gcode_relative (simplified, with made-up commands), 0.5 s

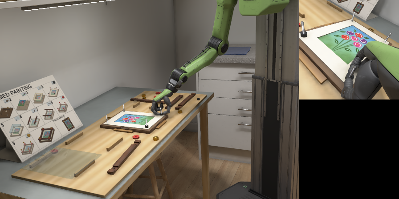R 442 -291 29, 18 23 -95, 78 -62 0, 4, tips 18 33 106, 19 59 108, 6 45 65, -10 42 58. Base. Camera 1443 1051 648, -55 -78 -30, -80 59 -7

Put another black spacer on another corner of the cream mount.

G91 G1 X0.0 Y0.0 Z0.0 A0.0 B0.0 C0.0 S8.8
M100 (thumb) -0.3 -6.8 2.6
M100 (index) -1.0 9.0 2.9
